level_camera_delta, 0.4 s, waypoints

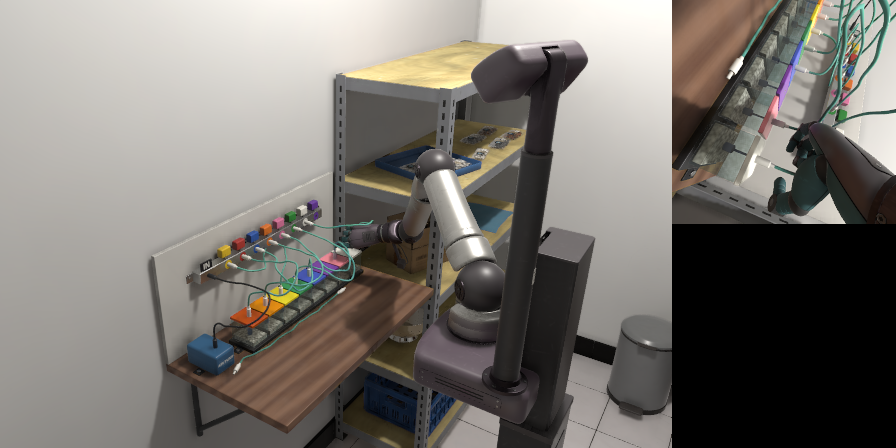R 42 865 1796, -44 37 82, -88 -2 -47, 25, tips 16 19 106, 17 74 108, 7 44 74, -10 40 66, -21 40 60. Base. Camera 1854, 0 41 91, 100 0 0

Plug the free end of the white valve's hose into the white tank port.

R549494449500500500501t500500500i499500500m500500500r500500500l500499500 B500500500
